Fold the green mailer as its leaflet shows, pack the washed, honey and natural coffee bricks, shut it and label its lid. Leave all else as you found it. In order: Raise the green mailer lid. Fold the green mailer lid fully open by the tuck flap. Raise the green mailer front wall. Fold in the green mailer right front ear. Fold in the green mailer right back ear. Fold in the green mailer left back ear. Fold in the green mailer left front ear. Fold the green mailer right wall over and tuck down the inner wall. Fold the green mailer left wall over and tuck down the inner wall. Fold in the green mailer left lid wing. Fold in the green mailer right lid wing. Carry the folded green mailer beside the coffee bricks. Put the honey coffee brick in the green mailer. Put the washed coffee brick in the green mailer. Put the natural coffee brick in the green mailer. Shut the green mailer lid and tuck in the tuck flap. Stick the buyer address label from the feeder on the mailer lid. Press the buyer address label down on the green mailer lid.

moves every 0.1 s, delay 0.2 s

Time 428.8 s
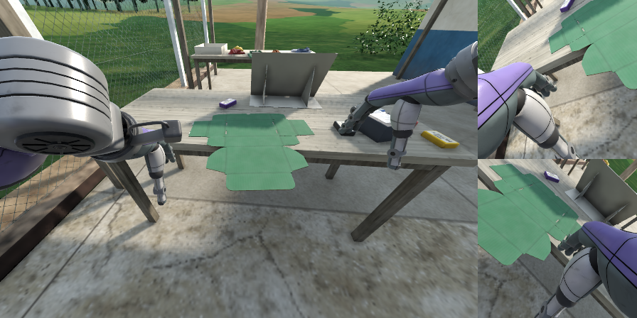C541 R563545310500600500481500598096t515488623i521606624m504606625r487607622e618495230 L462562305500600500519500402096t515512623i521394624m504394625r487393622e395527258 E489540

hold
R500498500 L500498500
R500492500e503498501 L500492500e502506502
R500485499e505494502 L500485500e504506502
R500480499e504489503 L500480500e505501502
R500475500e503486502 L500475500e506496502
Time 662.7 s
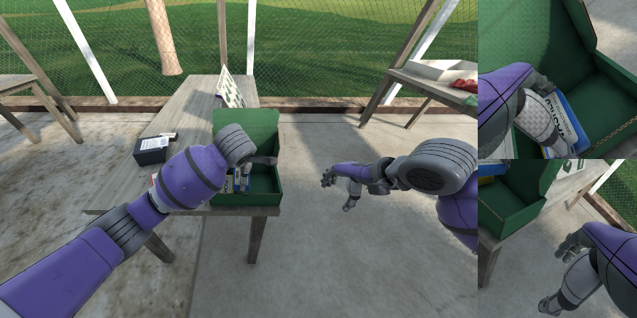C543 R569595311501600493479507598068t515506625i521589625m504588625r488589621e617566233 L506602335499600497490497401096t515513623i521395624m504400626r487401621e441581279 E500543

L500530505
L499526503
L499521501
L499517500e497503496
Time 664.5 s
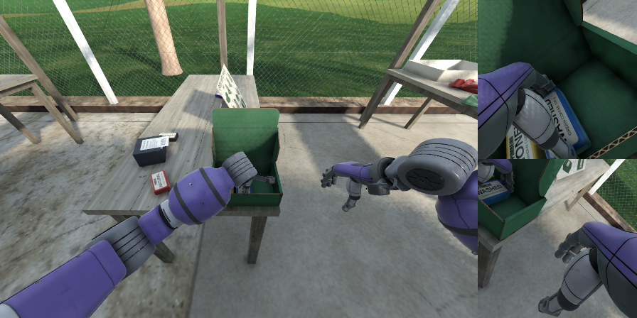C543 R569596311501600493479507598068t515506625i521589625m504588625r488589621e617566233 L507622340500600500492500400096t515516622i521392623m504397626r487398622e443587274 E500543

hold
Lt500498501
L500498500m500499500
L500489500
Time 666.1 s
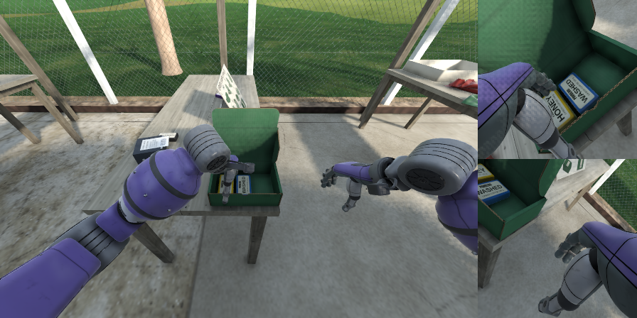C543 R569596311501600493479507598068t515506625i521589625m504588625r488589621e617566233 L491599322499599487480487403096t515514622i521393623m504392625r487392621e427583273 E500543

L445499505500501500500
L450498510501494501500e468488483
L454498516502487501500
L460498519503483501500
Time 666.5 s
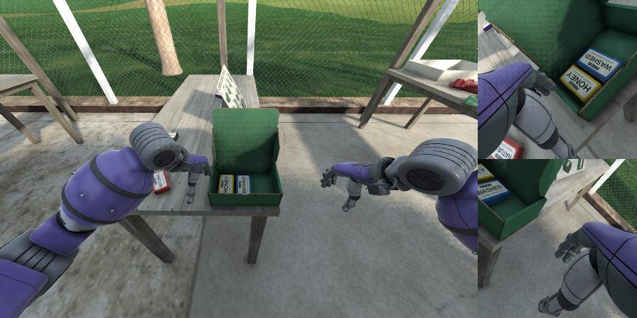C543 R569596311501600493479507598068t515506625i521589625m504588625r488589621e617566233 L468599322497599486472486405096t515514622i521393623m504392625r487392621e409580264 E500543

L467498518503482501500
L469497519503481501500
L471497519504481501500
L472498518504482501500
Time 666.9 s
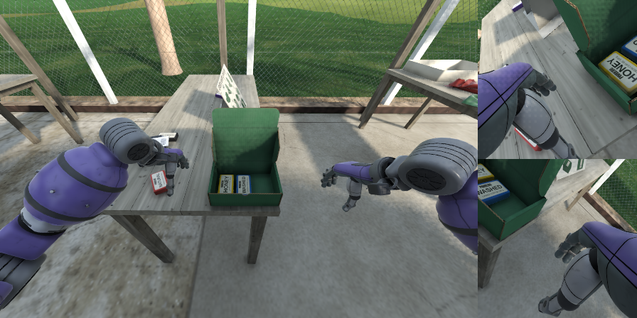C543 R569595311501600493479507598068t515506625i521589625m504588625r488589621e617566233 L451598330499599489494489401096t515514622i521393623m504392625r487392621e402576260 E500543

L472498518504482501500
L472497518504482501500
L471497519504481501500
L472498518503482501500
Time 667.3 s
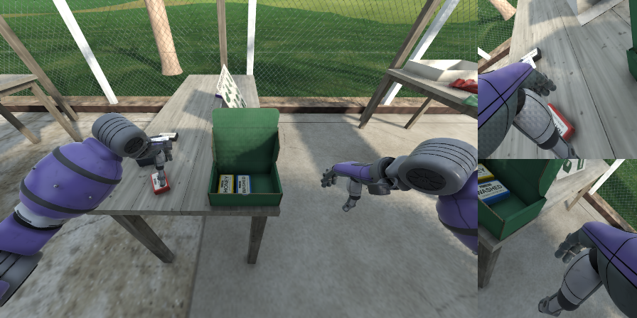C543 R569595311501600493479507598068t515506625i521589625m504588625r488589621e617566233 L439597338500600494521494402096t515514622i521393623m504392625r487392621e402576260 E500543

L473498517503483501500
L483499511502489501500
hold
L500500500
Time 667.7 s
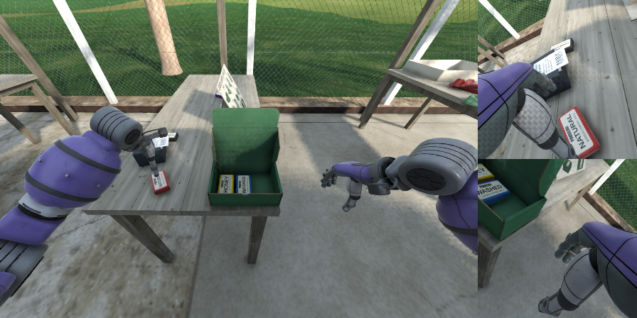C543 R569595311501600493479507598068t515506625i521589625m504588625r488589621e617566233 L426596346500600499547499411096t515514622i521393623m504392625r487392621e403575263 E500543

hold
L500503500t500502499i500498499m500497499r500498499
L501518500t500508496i500493496m500492496r500493496
L501534500t500508495
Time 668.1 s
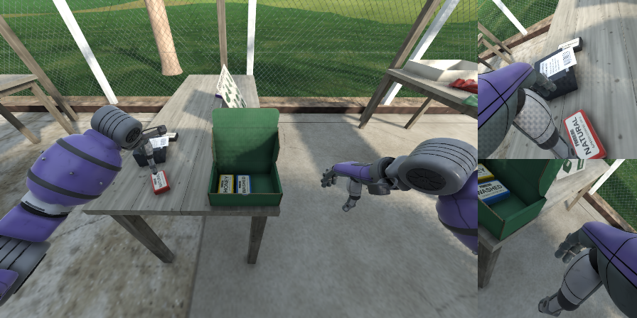C543 R569595311501600493479507598068t515506625i521589625m504588625r488589621e617566233 L425596347500600500550500413096t515514622i521393623m504392625r487391621e403575263 E500543

L501541500t500506496e501511489
L500540501
L499535501m500500499
L500531500
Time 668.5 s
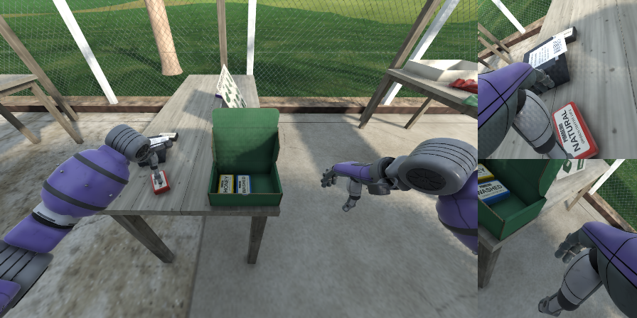C543 R569595311501600493479507598068t515506625i521589625m504588625r488589621e617566233 L425609347500600500549500413096t515521618i521386619m504385621r487385617e404578260 E500543

L500524499
L501519499
L500511500
hold
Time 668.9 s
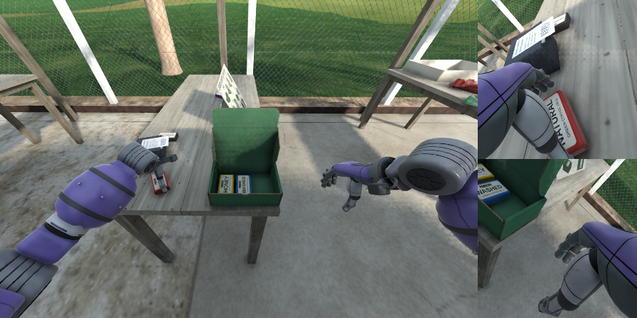C543 R569595311501600493479507598068t515506625i521589625m504588625r488589621e617566233 L425622347500600500549500413096t515521618i521386619m504385620r487385617e406582257 E500543

L500500500
hold
Lt500497502i500503502m500502502r500503502
Lt500492505i500509505m500508505r500508505
Lt500489506i500512506m500512505r500512505
Lt500488505i500513504m500513503r500513503
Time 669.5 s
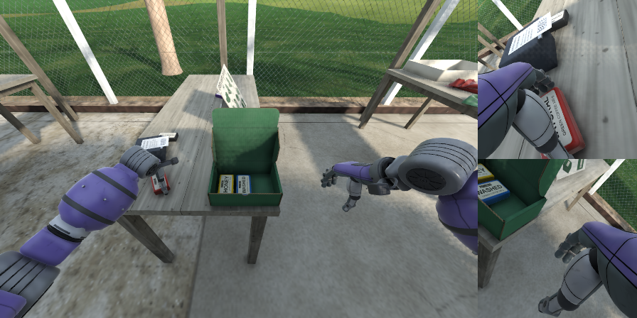C543 R569595311501600493479507598068t515506625i521589625m504588625r488589621e617566233 L425623347500600500549500413096t515521619i521387620m504386621r487386618e406583257 E500543

Lt500486503i500506502m500512501r500512501
Lt500499500i500498499m500511500r500512500
Lt500496501i500504501m500501500r500501500
Lt499491503i500509503m500501501r501501500
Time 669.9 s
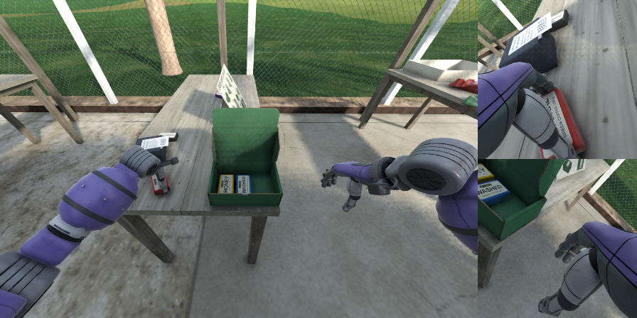C543 R569595311501600493479507598068t515506625i521589625m504588625r488589621e617566233 L425623347500600500549500413096t515512623i521396624m504399625r487399621e406583257 E500543

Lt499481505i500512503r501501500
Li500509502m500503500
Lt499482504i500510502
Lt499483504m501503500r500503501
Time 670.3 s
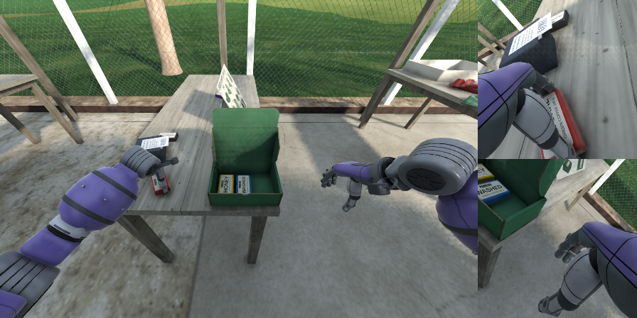C543 R569595311501600493479507598068t515506625i521589625m504588625r488589621e617566233 L425623347500600500549500413096t515513623i521398625m504399625r487399621e406583257 E500543

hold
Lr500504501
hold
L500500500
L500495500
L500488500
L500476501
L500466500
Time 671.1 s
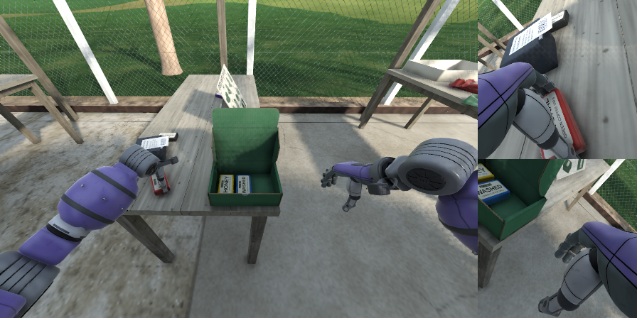C543 R569595311501600493479507598068t515506625i521589625m504588625r488589621e617566233 L425622347500600499550500413096t515513623i521398625m504399625r487399621e406583257 E500543

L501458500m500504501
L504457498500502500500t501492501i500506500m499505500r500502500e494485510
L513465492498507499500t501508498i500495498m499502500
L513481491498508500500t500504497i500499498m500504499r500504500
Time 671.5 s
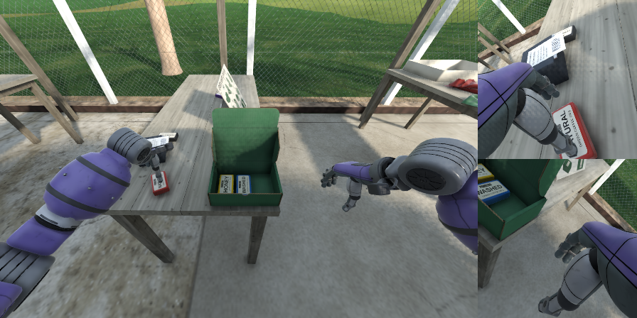C543 R569595311501600493479507598068t515506625i521589625m504588625r488589621e617566233 L426607347500600500549500413077t514497627i521407627m505402626r487403622e405579259 E500543

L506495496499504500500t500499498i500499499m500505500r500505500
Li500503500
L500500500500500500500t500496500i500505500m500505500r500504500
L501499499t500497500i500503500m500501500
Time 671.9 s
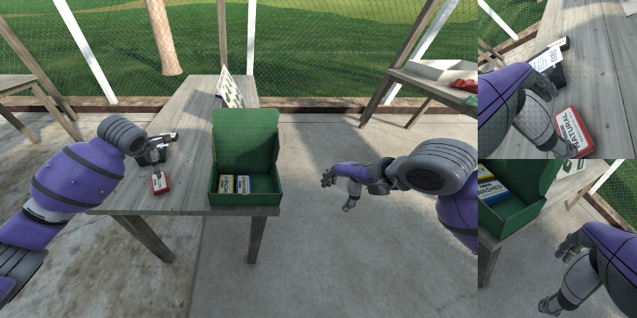C543 R569596311501600493479507598068t515506625i521589625m504588625r488589621e617566233 L429600344500600499542499409075t515498625i521407625m504408625r488408622e403576261 E500543

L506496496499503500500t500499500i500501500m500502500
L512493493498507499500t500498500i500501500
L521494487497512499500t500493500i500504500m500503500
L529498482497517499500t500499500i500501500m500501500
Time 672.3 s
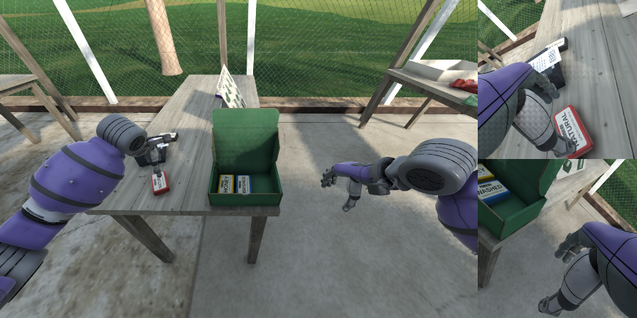C543 R569596311501600493479507598068t515506625i521589625m504588625r488589621e617566233 L431599343500600498540498408069t515494625i521410626m504411625r488410622e403576261 E500543

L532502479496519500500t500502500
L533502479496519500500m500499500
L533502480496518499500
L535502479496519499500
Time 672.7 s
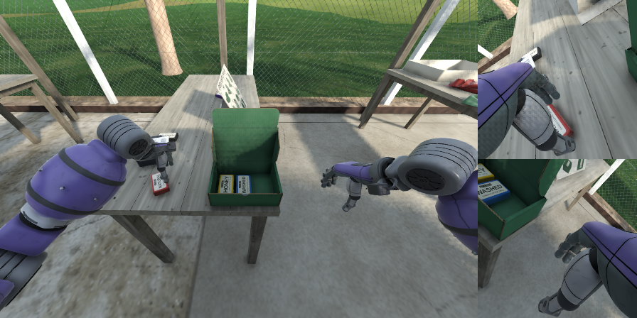C543 R569596311501600493479507598068t515506625i521589625m504588625r488589621e617566233 L443598335499600493516493402066t515493625i521412626m504412625r488411622e403576260 E500543

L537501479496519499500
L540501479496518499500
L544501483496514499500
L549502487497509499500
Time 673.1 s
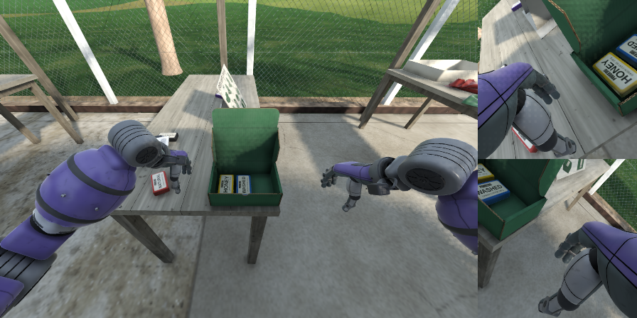C543 R569596311501600493479507598068t515506625i521589625m504588625r488589621e617566233 L458599326497599488489488401068t515495625i521411626m504412625r488411622e405578261 E500543

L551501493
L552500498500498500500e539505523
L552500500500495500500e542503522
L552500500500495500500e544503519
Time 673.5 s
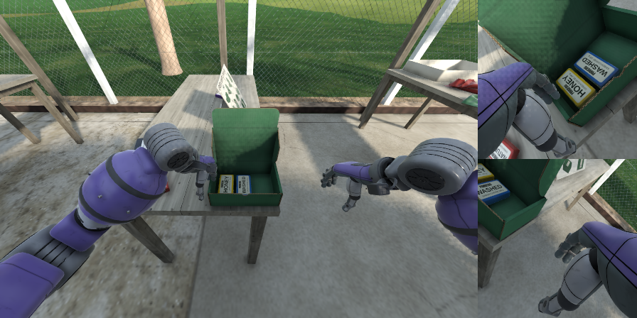C543 R569596311501600493479507598068t515506625i521589625m504588625r488589621e617566233 L479599321497599485478485404068t515495625i521411626m504412625r488411622e416582268 E500543

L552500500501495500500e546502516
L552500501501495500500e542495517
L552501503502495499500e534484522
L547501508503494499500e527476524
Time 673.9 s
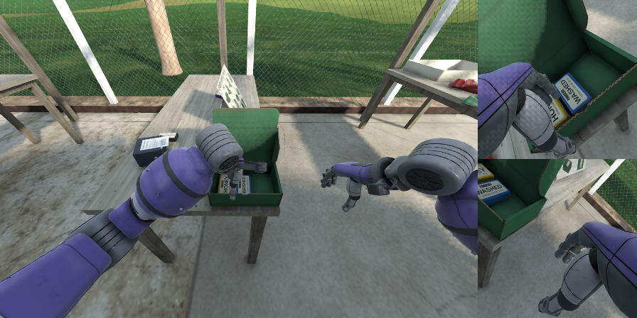C543 R569596311502600493479507598068t515506625i521589625m504588625r488589621e617566233 L501599321497599485485485402068t515495625i521411626m504412625r488411622e435583276 E500543

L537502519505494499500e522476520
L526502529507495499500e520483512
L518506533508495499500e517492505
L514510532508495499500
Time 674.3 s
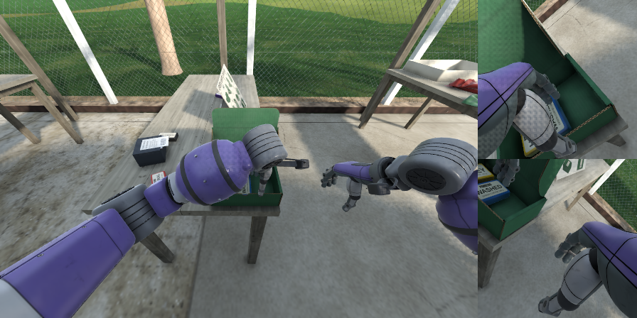C543 R569595311501600493479507598068t515506625i521589625m504588625r488589621e617566233 L519600327499600490494490401068t515495625i521411626m504412625r488411622e448574285 E500543

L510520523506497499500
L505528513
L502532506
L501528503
